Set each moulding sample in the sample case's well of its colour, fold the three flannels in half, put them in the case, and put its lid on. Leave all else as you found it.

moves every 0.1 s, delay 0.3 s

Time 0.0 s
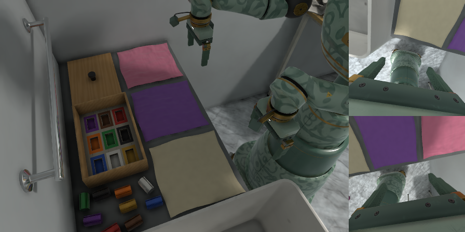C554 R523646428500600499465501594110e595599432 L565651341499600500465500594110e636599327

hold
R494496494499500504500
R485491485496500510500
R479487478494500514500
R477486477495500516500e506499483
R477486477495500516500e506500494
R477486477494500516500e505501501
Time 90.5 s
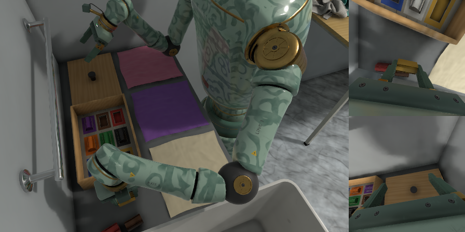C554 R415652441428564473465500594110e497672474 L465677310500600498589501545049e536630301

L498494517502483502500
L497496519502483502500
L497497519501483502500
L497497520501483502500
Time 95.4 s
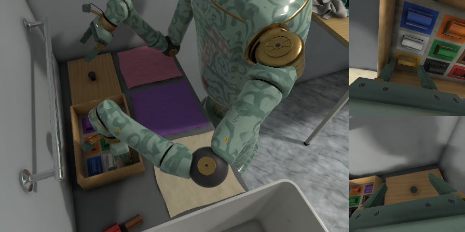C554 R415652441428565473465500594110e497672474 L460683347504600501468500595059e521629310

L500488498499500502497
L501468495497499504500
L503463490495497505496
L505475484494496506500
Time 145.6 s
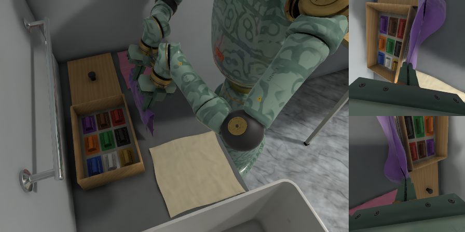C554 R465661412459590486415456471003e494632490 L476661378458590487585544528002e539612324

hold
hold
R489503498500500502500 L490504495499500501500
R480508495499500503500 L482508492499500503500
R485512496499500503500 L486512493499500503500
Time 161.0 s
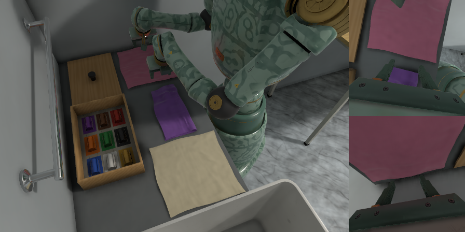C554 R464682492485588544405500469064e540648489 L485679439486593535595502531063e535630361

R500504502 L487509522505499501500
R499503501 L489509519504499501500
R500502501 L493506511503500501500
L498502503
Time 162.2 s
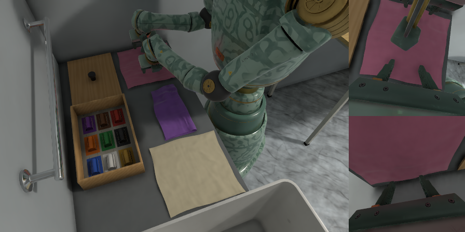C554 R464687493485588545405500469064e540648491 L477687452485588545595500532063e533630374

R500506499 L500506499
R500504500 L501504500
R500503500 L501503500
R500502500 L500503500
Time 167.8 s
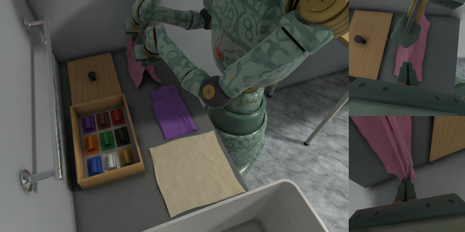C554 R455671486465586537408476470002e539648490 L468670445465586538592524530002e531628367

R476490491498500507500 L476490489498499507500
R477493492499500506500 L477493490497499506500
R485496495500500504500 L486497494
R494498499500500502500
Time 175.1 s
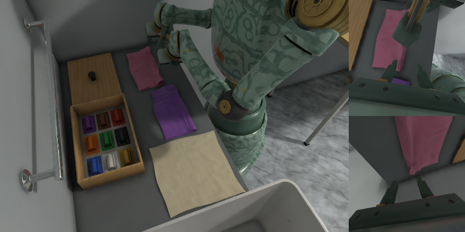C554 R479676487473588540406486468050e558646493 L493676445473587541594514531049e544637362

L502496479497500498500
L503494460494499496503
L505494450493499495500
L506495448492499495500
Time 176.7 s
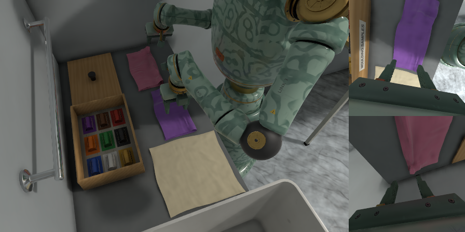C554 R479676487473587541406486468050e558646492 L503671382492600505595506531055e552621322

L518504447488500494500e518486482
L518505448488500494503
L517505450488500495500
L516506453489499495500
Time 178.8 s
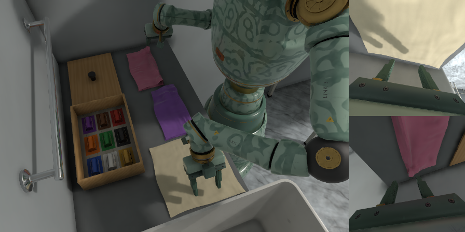C554 R478677483472589537407484468050e556647492 L525683316513590459595500532063e576607304

R502495371469490498500e462501475
R516487365468489494500e458497473
R532482369470488490500e456493472
R547481381475489487500e455489472
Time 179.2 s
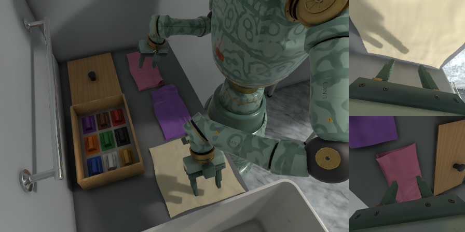C554 R472679443467595502411470467050e545648484 L525683316514590459595500532063e576607304

R556485400481490485500e455485473
R558491421487491483500e457482475
R554500443493494483500e459479476
R545508463499497485500e463478479
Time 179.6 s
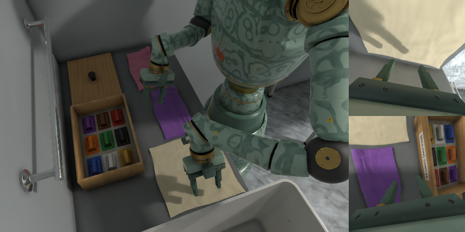C554 R484673388483590460412468466050e527645471 L525683316513590459595500532063e576607304

R533514478503500487500e468477481
R521516488505503490500e473478484
R510516495506505493500e478480487
R503514499505505495500e483484491
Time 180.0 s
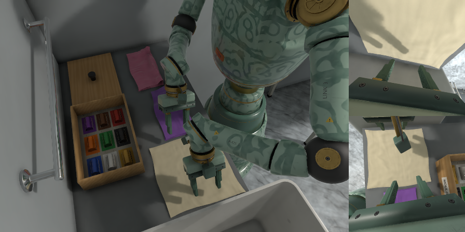C554 R507673361506587450409485461050e510637460 L525683316514590459595500532063e576607304

R499510501504504497500e488488494
R498505502502502498500e493493497
hold
R500500500500500500500
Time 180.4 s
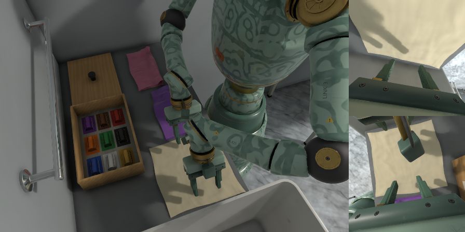C554 R512680358513589457406498467050e500628454 L525683316513590459595500532063e576607304

hold
hold
R500507500500500500507 L500506500
R500515499500500500512 L499512500
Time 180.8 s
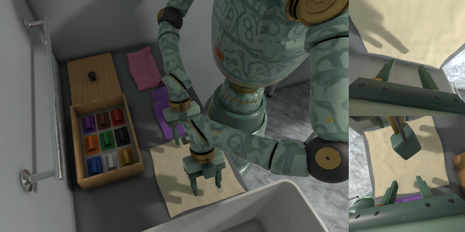C554 R511681358514590458405500468050e498626453 L525683316513590459595500532063e576607304

R500517498 L498514500
R500515498 L498512500
R500512500 L499510501
R500510501 L500508500
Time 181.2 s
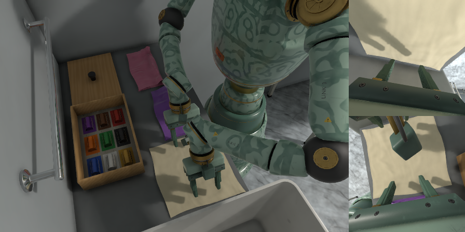C554 R511685358514590459405500468062e500627453 L525686316514590459595500532063e576608305

R500507500 L500507500
R500505500500500500503 L500505501
R500504500 L500504500
R500504500 L500504500
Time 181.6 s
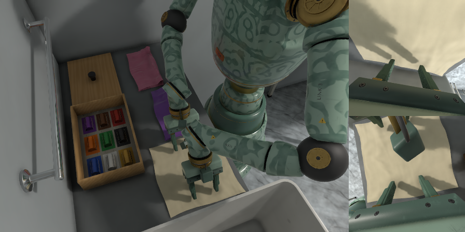C554 R511691357514590458405500468062e502628451 L525690316514590459595500532063e575611307

R500503500500500500497
R500504500 L500502500
hold
hold
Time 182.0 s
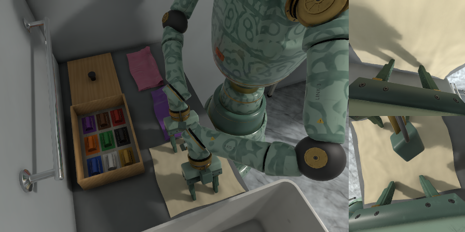C554 R511692357514590458405500469064e503628451 L524693316514590459595500532063e574612307

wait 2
R501503500500500500492 L500502500500500499492
hold
R500502501501500500492 L501502500501500500492
hold
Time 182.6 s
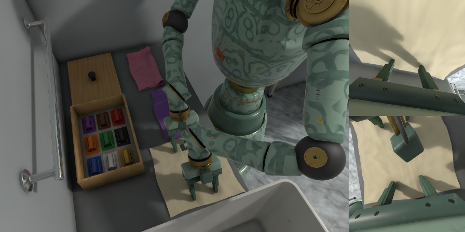C554 R511692357514590458405500469062e503628451 L524693316513590458595501532063e574612307

R500503500500500500495 L502502500500500499494
L502502500500500499500
L501502500
hold
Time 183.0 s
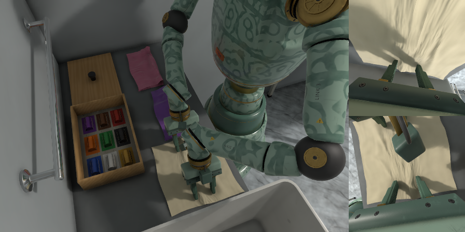C554 R511692357514590458405500469047e503628451 L524693316513590458595501532048e574612307

R500503501501500500492 L501502500500500499492
hold
R501503501501500500496 L502502500501500500495
hold
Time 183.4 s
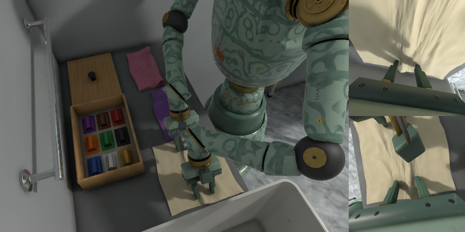C554 R511692357514590458405500469034e503628451 L524693316514590458595500532035e574612308

R501502501500500500497
hold
hold
R500503500501500500492 L502502500500500499492
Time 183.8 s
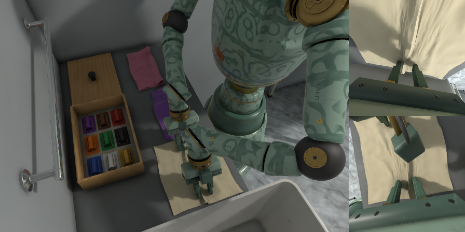C554 R511692357513590458405500469028e503628451 L524693316513590458595501531030e574612307

hold
R500502500500500500496 L501502500500500499495
hold
L501502500500500500497
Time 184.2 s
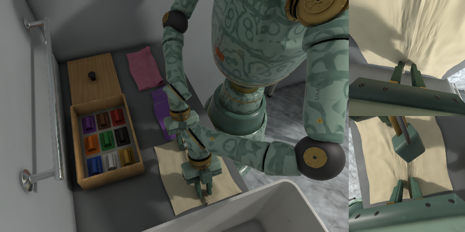C554 R511692357514590458405500469021e503628451 L524693316513590458595500531022e574612307

R500502501501500500493 L501502500501500500492
hold
R500502500500500500497 L502502500500500500497
hold
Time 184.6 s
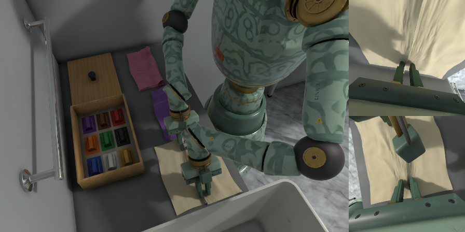C554 R511692357514590458405500469011e503628451 L524693316513590458595501531010e574612307

hold
hold
R500503501501500500497 L502502501501500499497
hold
hold
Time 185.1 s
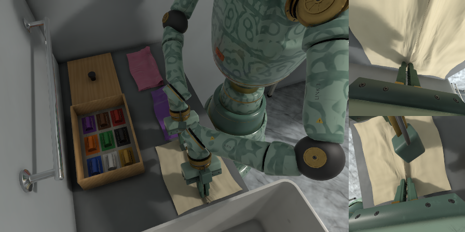C554 R511692357514590458405500469006e503628451 L524693316513590458595501531006e574612307

hold
R500503501500500500497 L502502500500499499497
hold
hold
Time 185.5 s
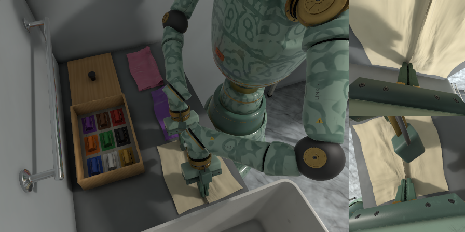C554 R511692357514590458405500469003e503628451 L524693316513590458595501531002e574612307

L502501501501500500510
L503499501500500500518
L503497501
L503496501500500501512
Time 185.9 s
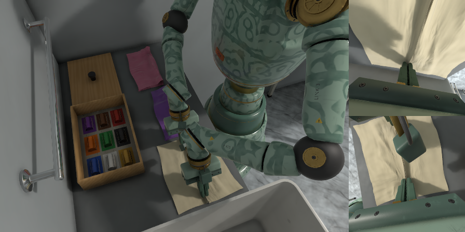C554 R511692357514590458405500469002e503628451 L524693316514590458595500532003e574612308

L505497501
L506499501500500501500
L504500502
L502501501
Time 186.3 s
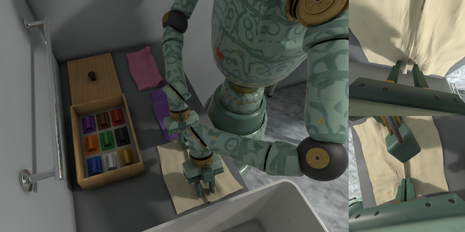C554 R511692357514590458405500469002e503628451 L526692316513590458595501532032e575611307

L501503500
L501504500500500500503
L500503500
L500503500
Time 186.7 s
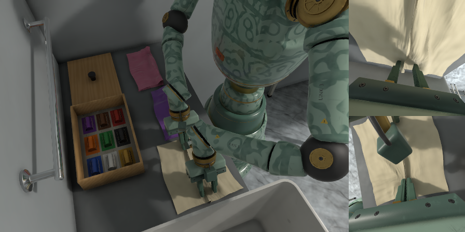C554 R511692357514590458405500469002e503628451 L527692317512590458595502532032e577611307

L500503500500500500497
hold
hold
hold
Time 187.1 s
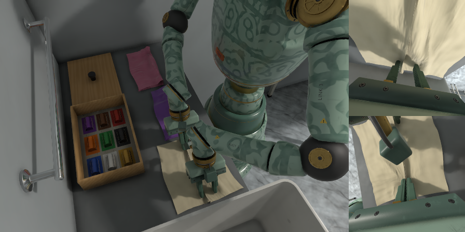C554 R511692357514590458405500469002e503628451 L527693317512590458595502532034e576611307

hold
L499503500500500501495
hold
L498503499500500501492
L497503499
L495503498500500500492
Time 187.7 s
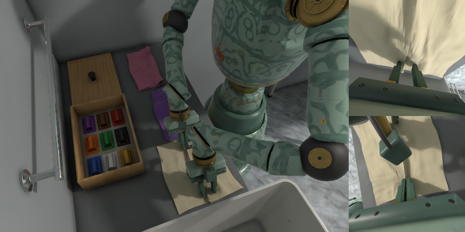C554 R511692357514590458405500469002e503628451 L527693317513590458595501532028e576611307

L495503498
L495503498500500501495
L495503498
L496503498500500501497
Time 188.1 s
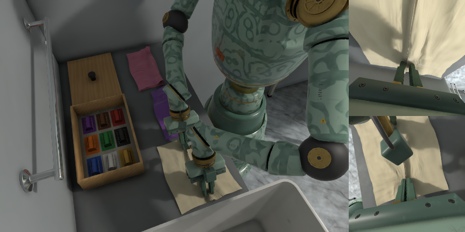C554 R511692357514590458405500469002e503628451 L527693317513590458595501532013e576612307

hold
L497503499
hold
L498503499501500501497
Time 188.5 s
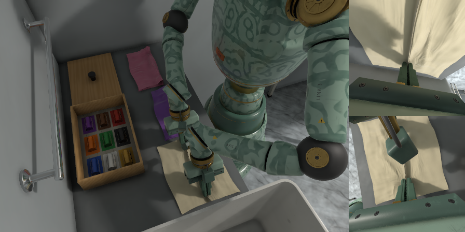C554 R511692357514590458405500469002e503628451 L526693316513590458595501532003e575612307

hold
hold
R499495501501500501500 L497495499
R498488501500500502500 L497486498499500502500
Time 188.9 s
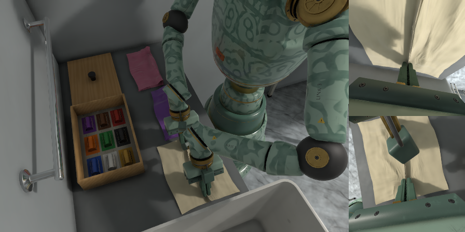C554 R511692357514590458405500469002e503628451 L526693316513590458595501532002e575612307

R497481500499500503500 L497479498499500503500
R496477501499500505500 L497476499498500504500
R492472499498500507500 L493472498498500506500
R487470496497500510500 L487469495497500509500
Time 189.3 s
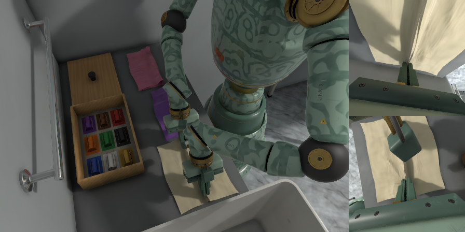C554 R511689357512590458405498469002e502628452 L525689316511590458595503532002e576610306

R481469494496500512500 L481469493496500511500
R478470494496500512500 L478471492495500512500
R477475493496500511500 L478476493496500511500
R478481493497500510500 L479481493496500510500
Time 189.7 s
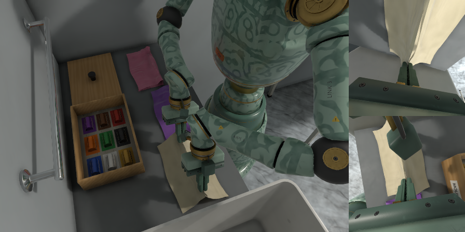C554 R506677356501589454406485469002e498626453 L520676314501589455594515531002e578605303

R479485493497500509500 L479485492496500509500
R479487493497500508500 L478487492497500508500
R478490493498500507500 L478490492498500507500
R479493493498500506500 L480493492498500506500
